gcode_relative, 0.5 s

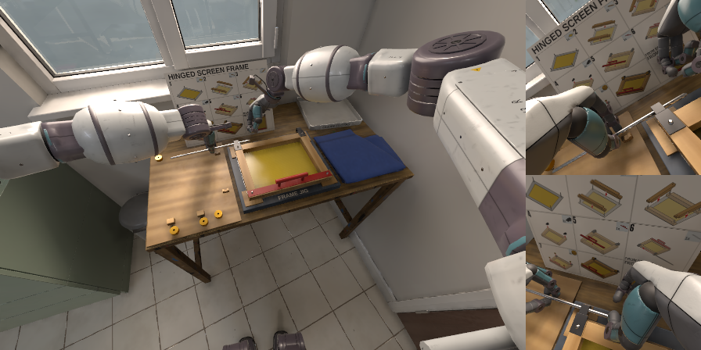R 830 -44 77, -49 38 -79, 87 15 -47, 8, tips 24 38 133, 26 78 136, 9 54 92. L 785 126 54, 0 -1 -100, -98 -18 0, 3, tips 21 -46 153, 34 -69 155, 9 -69 154. Base. Head -8 54. Camera 185 -10 642, 59 -8 -80, -13 -99 0

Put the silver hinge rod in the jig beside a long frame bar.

T1 G91 G1 X0.0 Y0.0 Z0.0 A0.0 B0.0 C0.0 S7.9
T2 G91 G1 X1.9 Y-12.2 Z-0.7 A0.0 B0.0 C0.0 S0.0
